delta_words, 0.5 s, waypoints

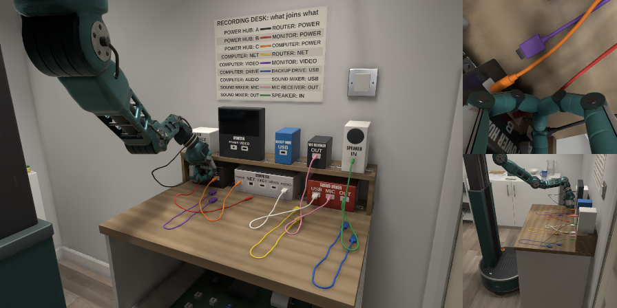R -123 395 1085, 8 99 14, -100 8 -2, 0, tips 0 -9 137, 4 2 134, -8 5 137. Base. Camera 430, -1 26 97, 100 2 0

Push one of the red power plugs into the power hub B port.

R left 1 up 3 tipaway 1 open 14t500519485i482490482m523487476 B500500500
